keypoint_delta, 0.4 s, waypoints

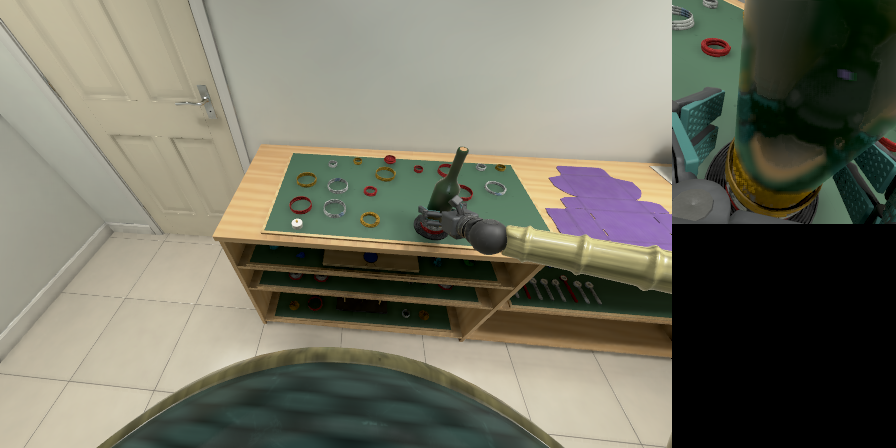R 330 603 604, -20 46 86, 97 0 22, 104. Base. Camera 688, 0 74 67, 100 0 0

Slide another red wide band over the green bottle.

R528496408500501500500501500 B500500500
